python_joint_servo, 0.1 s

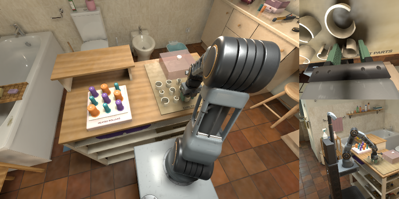R joints 25 15 125 0 40 -27, 386 -150 37, 0 1 -100, 3 -100 -1, 48. Torso joints 443. Base. Camera 11 152 620, 56 -12 -82, -20 -98 0
arm.servo_j([0.434, 0.262, 2.182, 0.008, 0.704, -0.467])
arm.gripper.move(0.048)
torso.move(0.443)
base.move(0.000, 0.000, 0.000)

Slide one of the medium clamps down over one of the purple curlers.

arm.gripper.move(0.011)
